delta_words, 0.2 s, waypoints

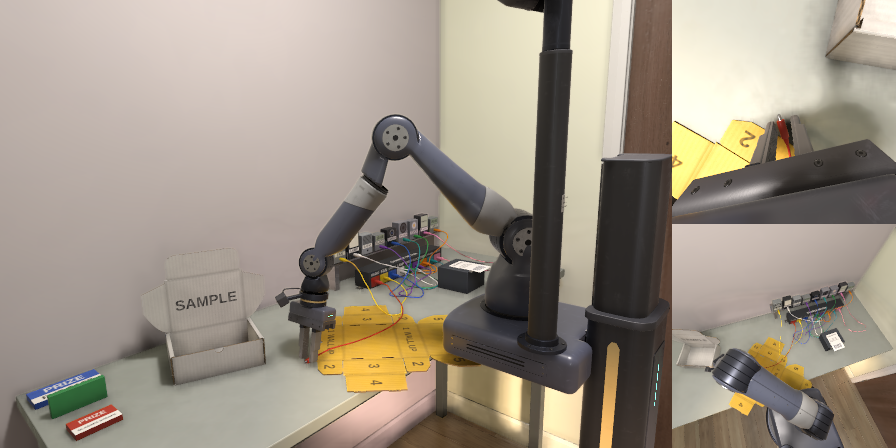R -87 532 1052, -13 98 -15, -77 0 64, 22. Base. Camera 549, -1 20 98, 100 4 0

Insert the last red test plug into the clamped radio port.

R right 4 down 6 away 4 tipaway 0 B500500500
